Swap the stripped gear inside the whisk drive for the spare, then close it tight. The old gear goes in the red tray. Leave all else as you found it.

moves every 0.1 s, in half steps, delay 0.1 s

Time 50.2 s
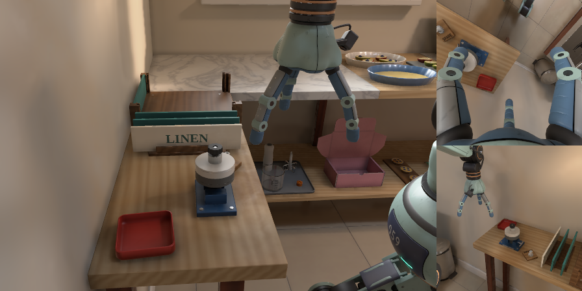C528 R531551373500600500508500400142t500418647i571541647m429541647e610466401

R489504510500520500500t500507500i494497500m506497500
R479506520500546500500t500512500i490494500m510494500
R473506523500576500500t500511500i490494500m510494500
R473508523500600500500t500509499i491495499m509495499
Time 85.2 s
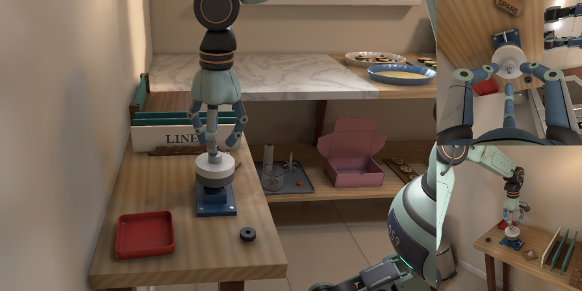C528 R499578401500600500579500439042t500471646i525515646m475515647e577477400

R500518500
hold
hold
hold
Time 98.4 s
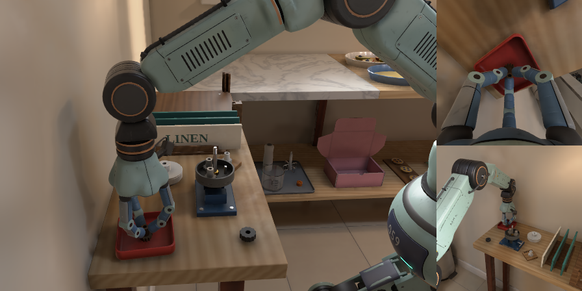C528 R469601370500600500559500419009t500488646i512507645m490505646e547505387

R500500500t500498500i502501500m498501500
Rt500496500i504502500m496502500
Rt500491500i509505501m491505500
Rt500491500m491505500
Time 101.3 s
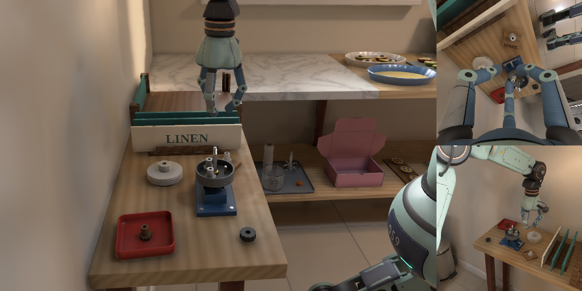C528 R503569429499600499564500423030t500477646i520511647m480512646e581475407

R515570526
R508560511
R503538504502500500500
R500520500
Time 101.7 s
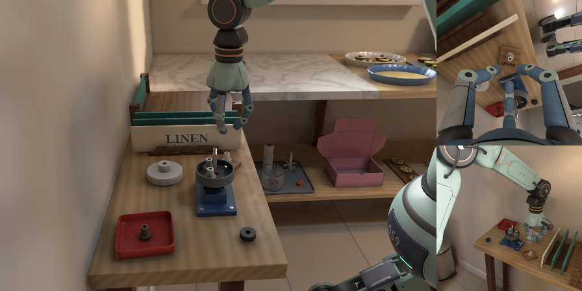C528 R506583435500600500565500424030t500477646i520511647m480512646e577477409

R500510498
R500504500
hold
hold
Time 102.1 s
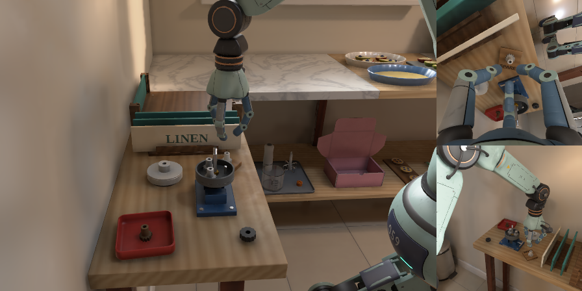C528 R506585434500600500565500424030t500477646i520511647m480512646e576478409

hold
R502518500
R502540500
R502552500
R502556500
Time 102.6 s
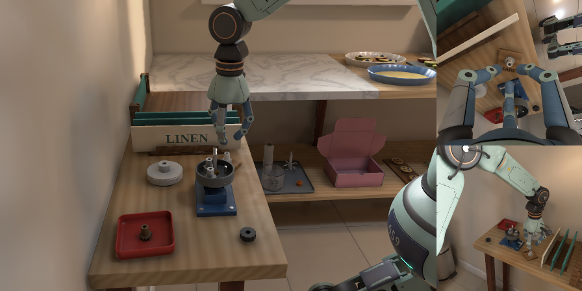C528 R506592434500600500565500424030t500477646i520511647m480512646e573480410

R502546500
R500528500
R500514498
hold
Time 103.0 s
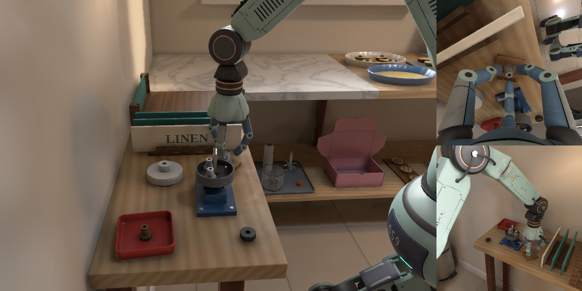C528 R506599434500600500565500424030t500477646i520511647m480512646e570482411

hold
hold
Rt500505500i496497500m504498500
hold
Rt500505500i496497500m504498500
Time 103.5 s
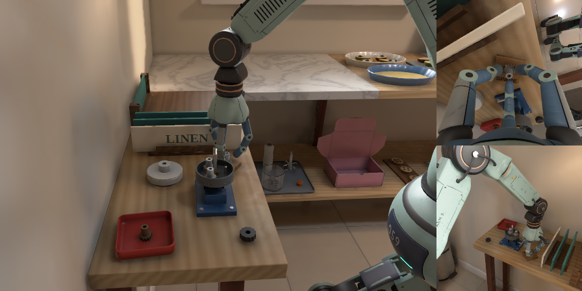C528 R507599434500600500565500424024t500480646i517510647m482510646e570482411

Rt500505500i495497500m504497500
Rt500505500i495498500m504497500
Rt500505500i495498500m504497500
Rt500505500i495497500m504498500
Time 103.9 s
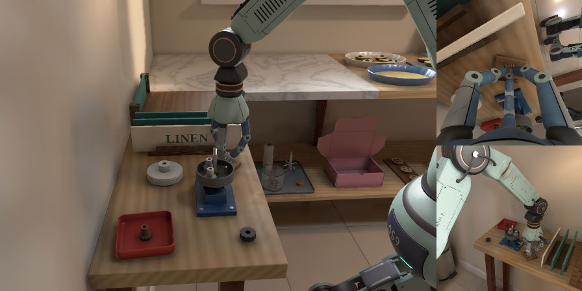C528 R506599434500600500565500424013t500486647i512507647m487507647e570482411

Rt500505500i495497500m504498500
Rt500501499i498498498m502499499
Rt500504497i493496495m507496496
Rt500509495i488493492m512493493
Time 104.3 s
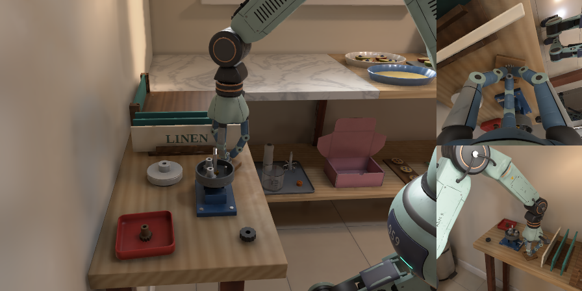C528 R506599434500600500565500424010t500487647i511506647m488507647e570482411

Rt500511494i486492491m513492491
R500490500i487492492m513493492
R500474502
R500450502t500507497i492494496m508495496
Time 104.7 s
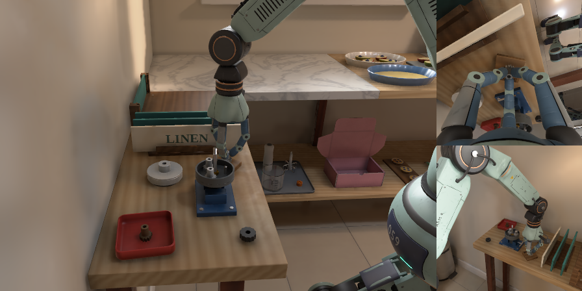C528 R507595434500600500565500424008t500488646i510506646m489506646e571481410

R500426500500502500500
R499408496500504500500i491494495
R498400488500506500500m509494495
R497406472500506498500t500509496i489493494m510493494
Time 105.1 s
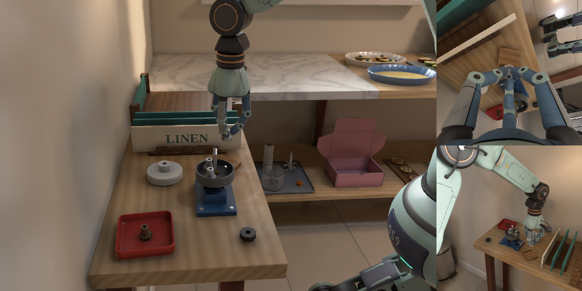C528 R506578433499600500563501422008t500488646i510506646m489506646e580476407

R498422452500508498500t500510495i488493493m512493493
R494440430500508500500i487492492
R493464412500508500500t500511494
R494484402498506500500
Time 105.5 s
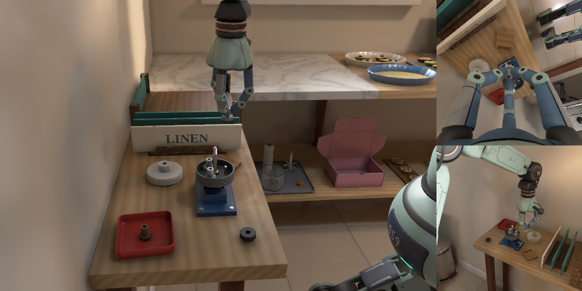C528 R506565419500600501558501419008t500488646i509506646m489506646e586472403

R495500408498504498500m513492493
R494516428
R496536450
R497552472
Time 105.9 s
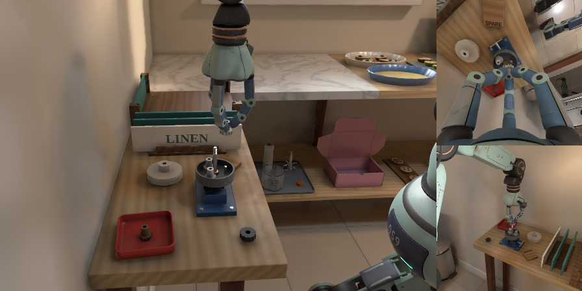C528 R505568403500600500557500418008t500488646i509506646m489506646e585473400

R500560490
R500556498
R500540500
R500522500
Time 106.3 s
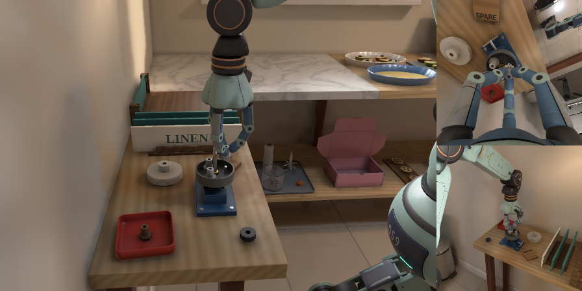C528 R505579401501600500557500418008t500488646i509506646m489506646e581475400

hold
R500502500
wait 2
R502502502
hold
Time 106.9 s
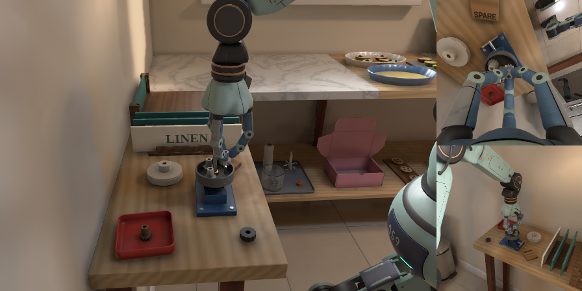C528 R505580401500600500557500418008t500488646i509506646m489506646e581475400

R502504502
R500508500
R500510500
R500510500
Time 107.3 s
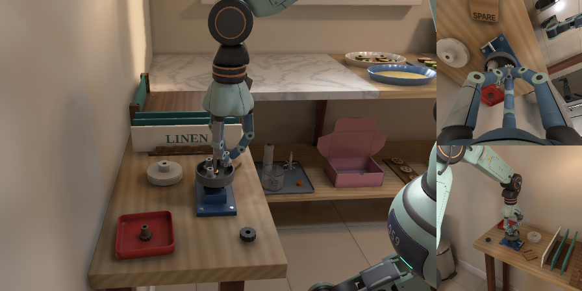C528 R505582402500600500557500418008t500488646i509506646m489506646e580475400

R500510500
R500510500
R500510500t500510495i488492493m513491492
R500510500
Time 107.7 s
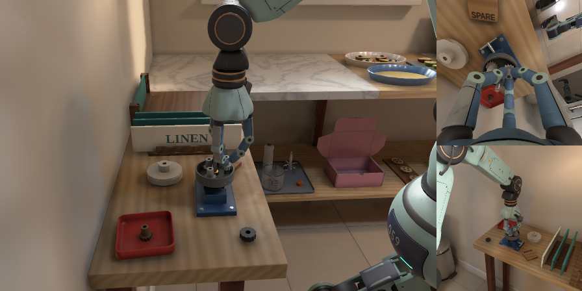C528 R505584402500600500557500418008t500488646i509506646m489506646e579476400

R500510500
R500510500t500508496i491493494m511493493
R500510500t500507497i493494496m509494495
R500510500
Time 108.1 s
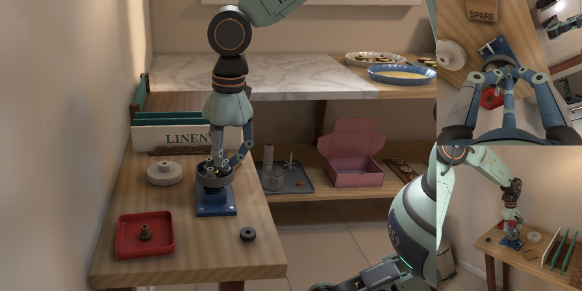C528 R505586402500600500557500418008t500488646i510506646m489506646e578476400

R500508500i492495496
hold
Rt500509496i491494495m510494494
Rt500510495i490494494m511493493
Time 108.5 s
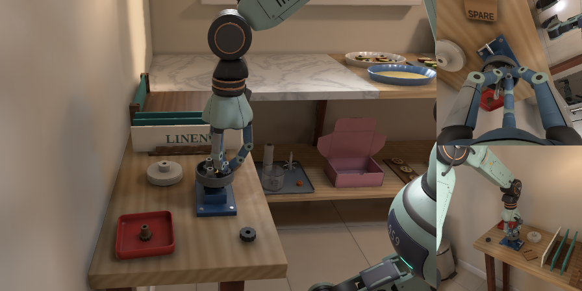C528 R505587402500600500557500418008t500488646i510505646m489506646e578477400

Rt500511494i488493493m513492492
Rt500506498i494496497m507496497
Rt500499500i500500501m500500501
Rt500497500i502501500m498501500
Rt500496500i504502500m497502500
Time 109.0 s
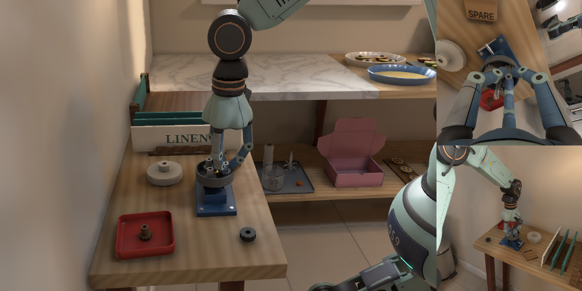C528 R505587402500600500557500418010t500486647i510506647m487506647e578476400

Rt500491500i510505500m492505499
Ri511506501
Rt500495500i512507501m496503500
Ri512507502
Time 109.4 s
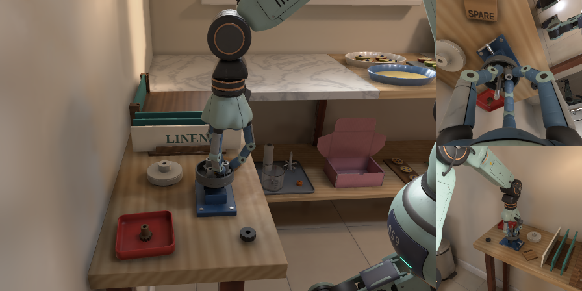C528 R505587402500600500557500418025t500478647i516509644m481511646e577477400

Ri512507503
Ri508505503
R500490500i499499501
R500474500i495497500
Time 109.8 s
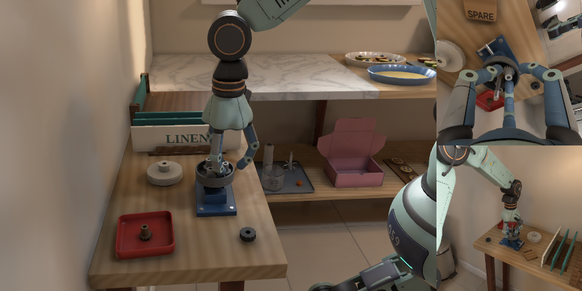C528 R505587402500600500557500418032t500478647i525514647m481511646e578476400

R500452500
R500430500
R494426503i498499500
R483438509500498500500
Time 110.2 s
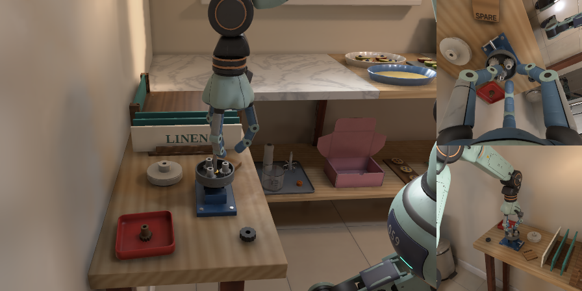C528 R505573402500600500557500418028t500478647i520511647m481511646e583474400

R465460520500492500500
R441482532500488500500
R422494542500486500500
R411500547500486500500
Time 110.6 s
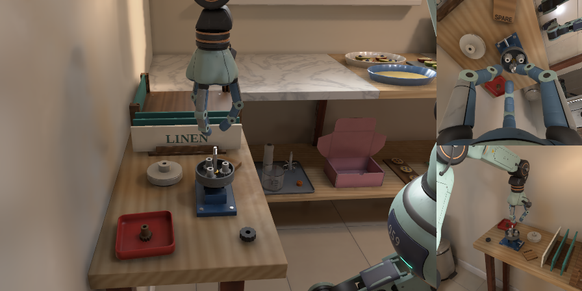C528 R493568408500600500563500422028t500478647i519511647m481511646e575478402

R409504550500486500500
R415512549500486502500
R426528541500486502500
R446548529502486502500
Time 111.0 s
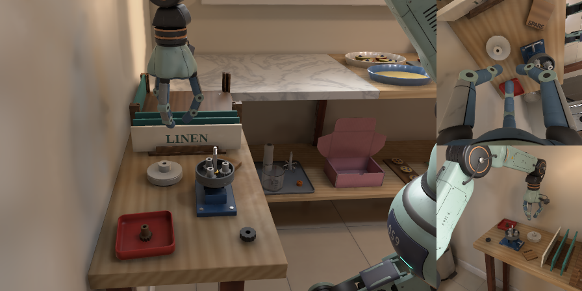C528 R475570418501600499571499429028t500478647i519511647m481511646e559490406

R468564517502486502500
R487566506500486502500
R496558501500488502500
R498536500500492502500
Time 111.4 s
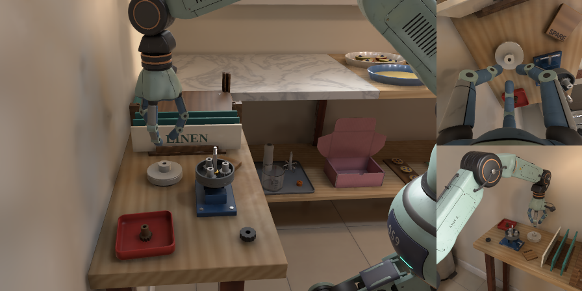C528 R470584420500600500578500437028t500478647i519511647m481511646e553496408

R500520500500496500500
R502510500500498500500
hold
R500500500
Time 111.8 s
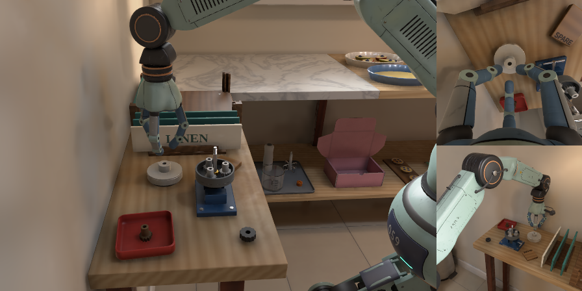C528 R471587420500600500579500439028t500478647i519511647m481511646e552497408

hold
hold
R500516500t500493500i506504500m494504500
R502534500
R502546500m495503500
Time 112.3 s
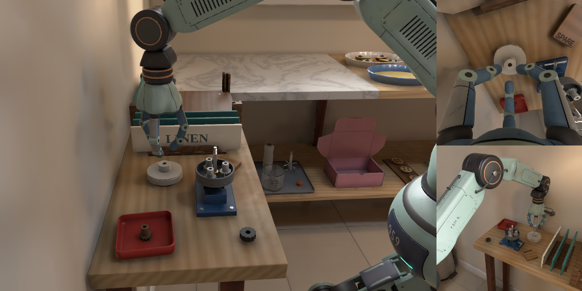C528 R471592420500600500579500439039t500472647i523514647m476514646e551498408

R502548500
R502540500
R502526500
R500512498
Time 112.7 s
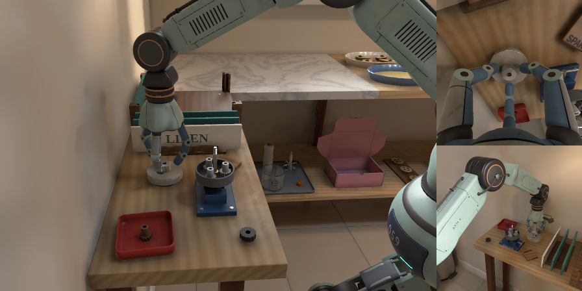C528 R471599420500600500579500439042t500471647i525515647m475514647e549501408

hold
R500500500
hold
Rt500505500i495497500m504497500
hold
Rt500505500i495497500
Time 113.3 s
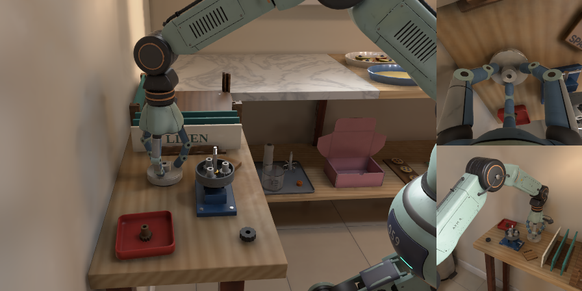C528 R471599420500600500579500439037t500473647i523514647m477513647e549501408

Rt500505500i495497500m504498500
Rt500505500i495497500m504498500
Rt500505500i495497500m504498500
Rt500505500i495497500m504498500
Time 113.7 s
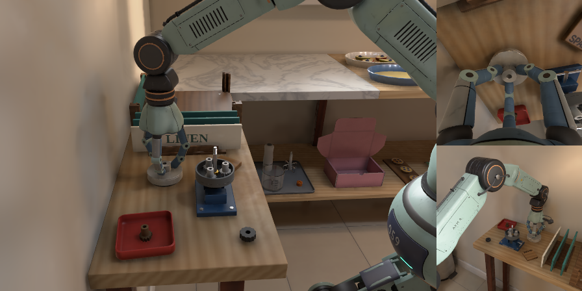C528 R471599420500600500579500439026t500479647i518511647m481511647e549501408

Rt500500499i499499499m504498500
Rt500504498i494496497m504498498
Rt500510495i487491492m512493493
Rt500516493i480488489m517490490
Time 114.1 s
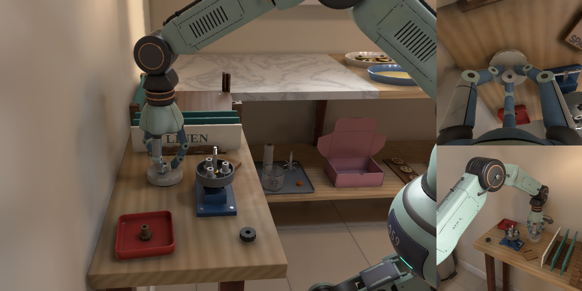C528 R471599420500600500579500439023t500480647i517510647m483510647e549501408

Rt500513495i484490492m513493493
R500498500t500512495
R500482500
R500462500i485490491
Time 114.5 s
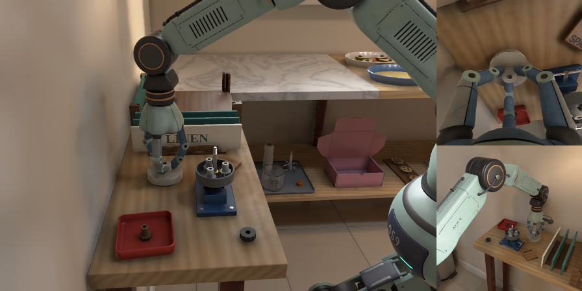C528 R471599420500600500579500439021t500481646i516510647m484509646e550500408

R500436500
R500416500
R500402500
R502402500
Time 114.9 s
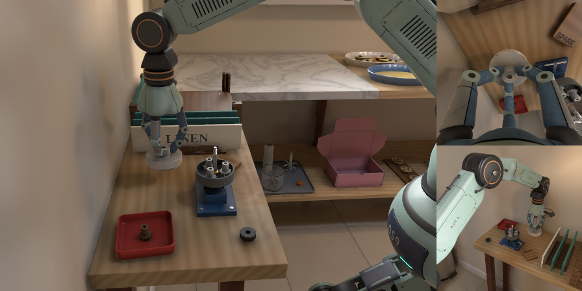C528 R471583420500600500579500439021t500481646i516510647m484509646e554495407

R509412494m514494494
R522428486t500513494i483488490m516493492
R542452471t500515493i481487489m518492491
R560474458t500516492i479486487m519491489
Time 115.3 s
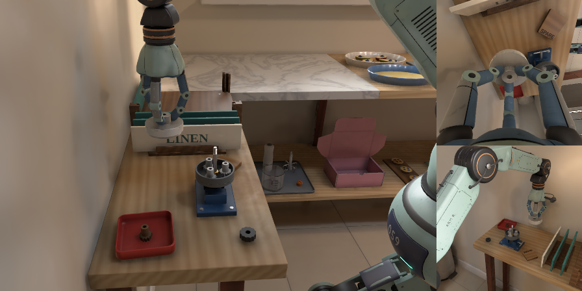C528 R475566418500600500579500439021t500481646i516510647m484509646e561488405

R575490449t500511495i485489491m513494493
R580496446t500513494i483488490m515493492
R575500449t500515493i481487488m517492491
R564506457t500516492i479486487m519491489
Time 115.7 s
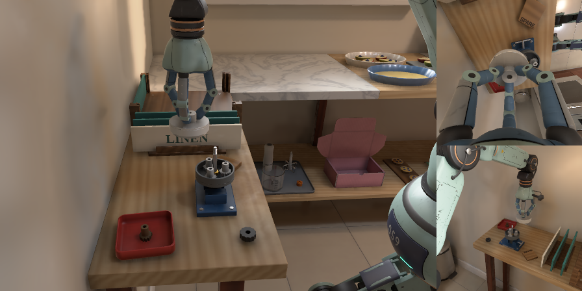C528 R491564407499600500579501439021t500482646i516510647m484509646e576477401

R544520470
R525532482t500514494i482488489m516493492
R511532492t500512495i484489491m514494493
R504524497t500511495i485489491m513495494
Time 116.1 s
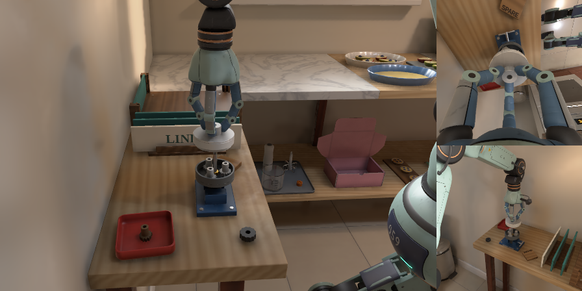C528 R499569401500600500579500439021t500482646i516510647m484509646e581475400

R500512500
R500506500
hold
hold
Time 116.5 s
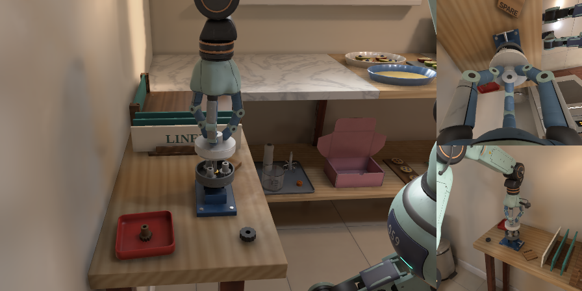C528 R500571401500600500579500439021t500481646i516509647m484509646e580475400

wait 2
R500502502
R500506502
R500510500
R500510500
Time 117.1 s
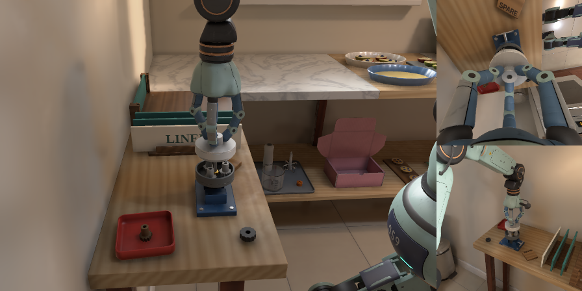C528 R500572401500600500579500439021t500481646i516509647m484509646e579476400

R500510500
R500510500
R500510500
R500510500
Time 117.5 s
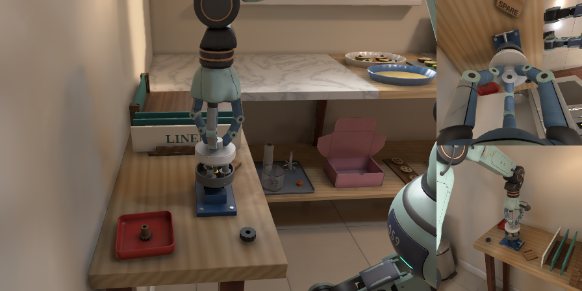C528 R500575401500600500579500439021t500481646i516509647m484509646e579476400

R500510500
R500510500
R500512500
R500512500
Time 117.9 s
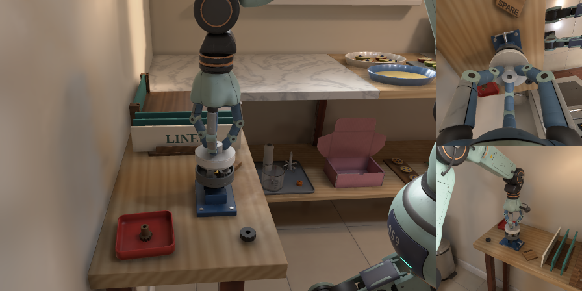C528 R500577401500600500579500439021t500481646i516509647m484509646e578476400

R500510500
R500510500
R500510500
R500510500
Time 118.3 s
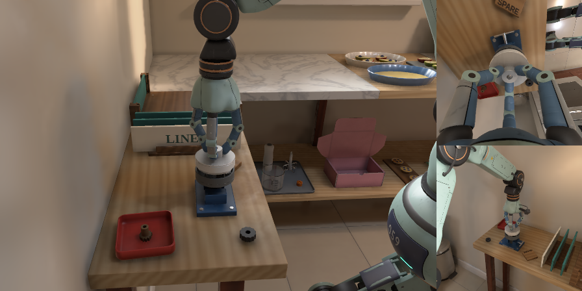C528 R500579401500600500579500439021t500481646i516509647m484509646e577477400

R500510502
R500512502
R500512500
R500508500t501513494i482488490m515493493
